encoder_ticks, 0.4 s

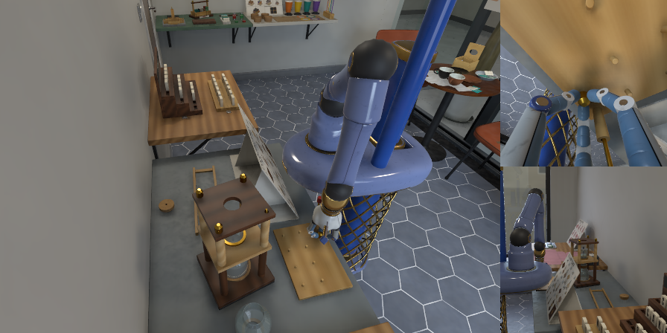R joints -72 45 -2 134 3 9 128, 156 257 28, -3 -13 -99, 50 -86 9, 13, tips 0 -14 147, 13 7 147, -13 7 147. Torso joints 586. Base. Camera 522 784 815, -17 -75 -64, -98 20 2
1233,2557,2031,3570,2078,2152,3502,13,0,-14,147,13,7,147,-13,7,147,586,0,0,2048

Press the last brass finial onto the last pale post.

1232,2439,2016,3589,2077,2250,3489,0,0,-3,141,-1,-1,138,1,0,139,586,0,0,2048
